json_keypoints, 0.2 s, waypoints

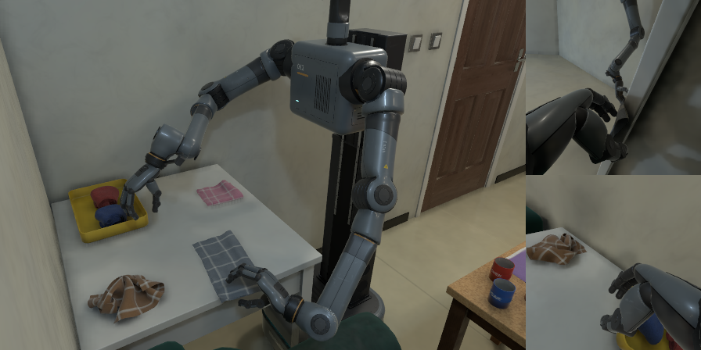R 677 -51 881, 0 10 -100, 100 5 1, 42, tips 17 18 123, 26 76 125, 6 76 125, -15 76 121. L 539 273 781, 64 -64 -41, 0 55 -84, 51, tips 17 -13 123, 27 -80 125, 6 -81 125, -16 -81 121. Base. Camera 861 925 1477, -46 -76 -46, -86 51 0
{"right": {"points": [677.2, -63.0, 1000.5, 646.6, -52.6, 880.9, 708.2, -49.4, 881.3], "thumb": [16.7, 17.8, 123.4], "index": [26.2, 76.1, 124.7], "middle": [5.6, 75.8, 124.8], "ring": [-15.2, 76.0, 121.1]}, "left": {"points": [461.7, 350.5, 830.7, 539.2, 292.9, 751.1, 538.9, 254.0, 810.9], "thumb": [16.7, -12.7, 123.2], "index": [26.6, -80.4, 124.5], "middle": [5.6, -80.8, 124.6], "ring": [-15.6, -81.0, 120.8]}, "base": [0.0, 0.0, 0.000]}

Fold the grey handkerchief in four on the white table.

{"right": {"points": [677.3, -62.9, 1000.5, 646.5, -52.5, 880.9, 708.3, -49.3, 881.3], "thumb": [16.3, 17.3, 123.4], "index": [26.5, 76.2, 124.7], "middle": [5.6, 75.5, 124.7], "ring": [-15.5, 76.1, 121.1]}, "left": {"points": [461.8, 350.8, 831.0, 539.3, 292.9, 751.9, 539.0, 254.7, 810.6], "thumb": [16.8, -15.7, 123.2], "index": [26.6, -78.0, 124.5], "middle": [5.6, -78.3, 124.5], "ring": [-15.7, -78.6, 120.8]}}
